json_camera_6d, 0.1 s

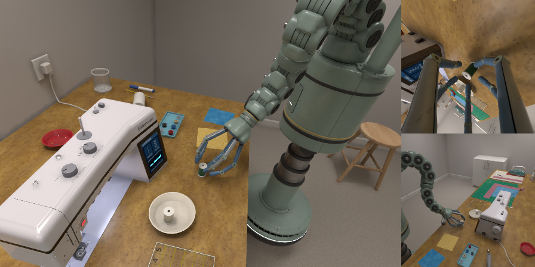R 14 107 749, -68 73 11, 52 58 -63, 56, tips 0 -35 191, 32 -10 191, 20 28 192, -20 28 192, -32 -10 191. Camera 1347, 11 -78 -62
{"arm": {"position": [0.014, 0.107, 0.749], "rotation": [0.517, 0.370, 0.772, 0.523, 0.577, -0.627], "gripper": 0.056, "thumb": [0.000, -0.035, 0.191], "index": [0.032, -0.010, 0.191], "middle": [0.020, 0.028, 0.192], "ring": [-0.020, 0.028, 0.192], "little": [-0.032, -0.010, 0.191]}}

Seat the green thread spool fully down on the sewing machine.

{"arm": {"position": [0.013, 0.112, 0.752], "rotation": [0.517, 0.370, 0.772, 0.525, 0.576, -0.627], "gripper": 0.056, "thumb": [0.000, -0.034, 0.191], "index": [0.032, -0.010, 0.191], "middle": [0.020, 0.028, 0.192], "ring": [-0.020, 0.028, 0.192], "little": [-0.032, -0.011, 0.191]}}
